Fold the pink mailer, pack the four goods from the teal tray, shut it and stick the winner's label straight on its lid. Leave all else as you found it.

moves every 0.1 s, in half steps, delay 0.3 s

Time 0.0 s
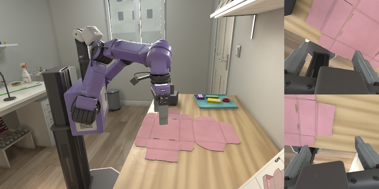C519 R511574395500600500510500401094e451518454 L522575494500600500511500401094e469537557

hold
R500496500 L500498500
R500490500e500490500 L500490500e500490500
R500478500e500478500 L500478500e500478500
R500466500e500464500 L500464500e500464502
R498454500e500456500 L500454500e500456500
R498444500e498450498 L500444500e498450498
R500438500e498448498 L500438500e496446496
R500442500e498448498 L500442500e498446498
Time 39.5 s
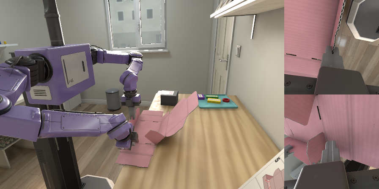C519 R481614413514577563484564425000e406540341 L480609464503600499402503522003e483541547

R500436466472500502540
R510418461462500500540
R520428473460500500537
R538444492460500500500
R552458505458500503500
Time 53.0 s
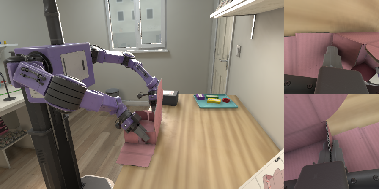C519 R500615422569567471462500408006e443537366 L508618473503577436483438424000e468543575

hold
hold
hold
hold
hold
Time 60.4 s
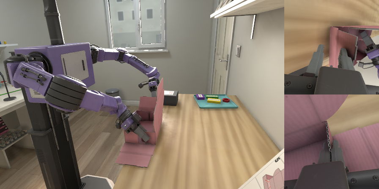C519 R500615422568567471461500408006e443537367 L515599490506573432466438430033e458534587

L486510439516490475500
L492510460511492481500
hold
L500504492
L500502496
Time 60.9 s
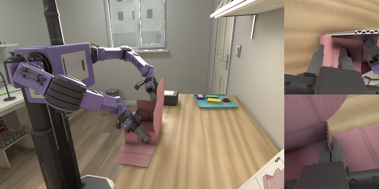C519 R500615421569567472462500408006e443537366 L512598476524580445461456419032e466533579

hold
hold
L498512494510494493500
L498520492519488485500
L497526488527484478500
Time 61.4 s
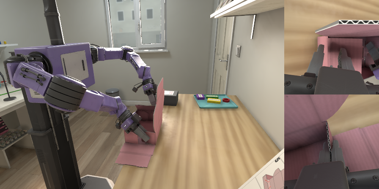C519 R500615421569567471461500408007e443537366 L512599475526580446460458419032e466533579

L499526488527484478500
L497530490523486477500
L497536490521486477500
L498544494517486477500
L500550498517486479500
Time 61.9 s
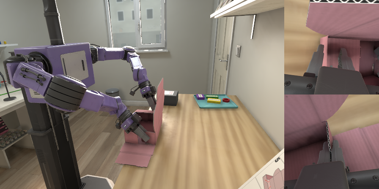C519 R500615421569567471461500408006e443537366 L512602473541583461464476410033e472534572

L502556504519484485500e519538455
L502556504523482489500e521540447
L502542504520486495500
hold
L500508504
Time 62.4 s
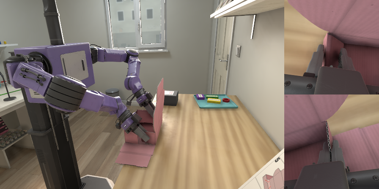C519 R500615421569567471461500408006e443537366 L511612472559578479473495404034e477541562

hold
hold
hold
hold
L502502504500500500467
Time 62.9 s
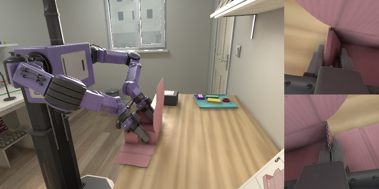C519 R500615421569567471461500408006e443537366 L511614472560579485476500403033e478543559

L504502506
L504502508
L504502508
L505502510
L505502510
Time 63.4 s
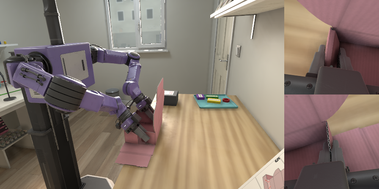C519 R500615421569567471461500408006e443537366 L511614472560579484476498403025e478542560

hold
hold
hold
hold
hold
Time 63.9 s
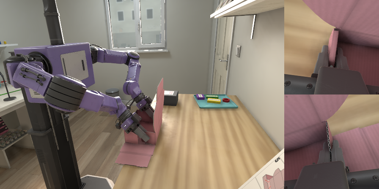C519 R500615421569567471461500408006e443537366 L512614473560579484476498403016e477542561

hold
hold
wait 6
L504504504504500500510
L504504504504500500506
L504504502
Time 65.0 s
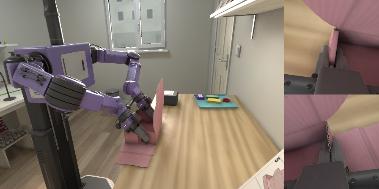C519 R500615421569567471461500408006e443537366 L512614474560579484476499403016e477542561

L504504502
hold
L504504502
hold
hold
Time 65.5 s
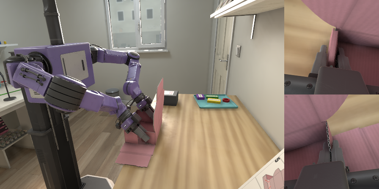C519 R500615421569567471461500408006e443537366 L512615474560579485476500403022e478542561

hold
hold
L504502502500500500478
hold
hold
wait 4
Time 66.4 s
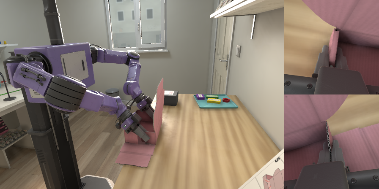C519 R500615421569567471461500408006e443537366 L512615474560579484476499403015e477542561

L502502500502500500500
hold
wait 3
L502510500502500500506
L504518498
L504524498
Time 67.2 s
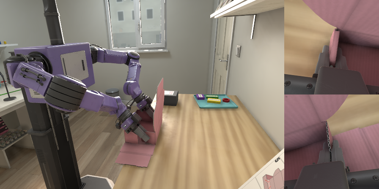C519 R500615421569567471461500408006e443537366 L512615474560579485476499403014e477542561

L506530498
L506532498500500502506
L506532498
hold
L508528500
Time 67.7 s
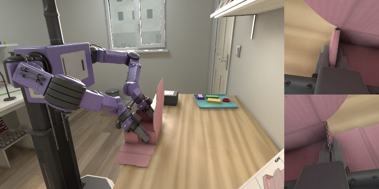C519 R500615421569567471461500408006e443537367 L512616474560579485476500403015e478542560

hold
hold
R502510500500500500510 L506514500500500496490
R500506500500500500508 L504506498
R492490504 L504504498
R483468511500500500500
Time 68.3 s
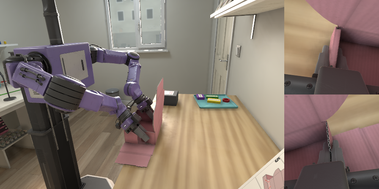C519 R499615421569567471461500408009e443537367 L512617474558580485476500403014e478542560

R477442513502500506500
R477428511505500518500
R482432501510498525500
R488444493514496529500e470458462
R491466479522492527500e448478443
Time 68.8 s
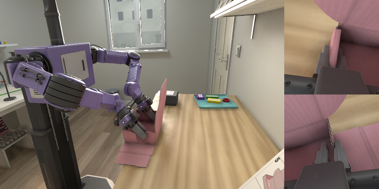C519 R496608423567569472461500408014e442533365 L512617474559579485476500403013e478542560

R494484466528488524500
R497500458531486522500
R501504456533486520500
R501506458533486520500
R500506460533486518500
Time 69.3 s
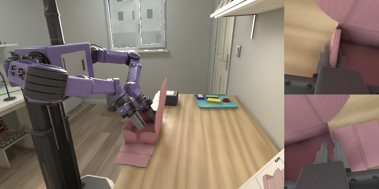C519 R493599420552584486466506406014e431527353 L512617474559580485476500403013e478542560

R494508462533486516500
R492508464535488512500
R488508469535490510500
R484510473535490508500
R479512477536490506500
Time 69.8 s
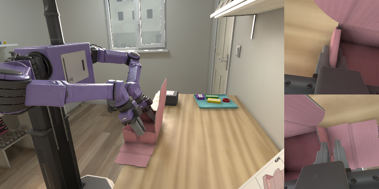C519 R493600411540591514474526407014e415528343 L512617474559580485476500403013e478542560

R477512479536492502500
R473514482538492500500
R469514486538494498500
R465516488538494496500
R463516492538496492500
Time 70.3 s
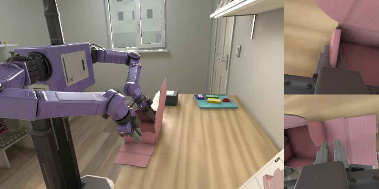C519 R488602405534584542479550416014e401531339 L512617474559580485476500403013e478542560

R460516494542498491500
R456518495543498489500
R452518495544498491500
R448518497541496489500
R446516503540496492500
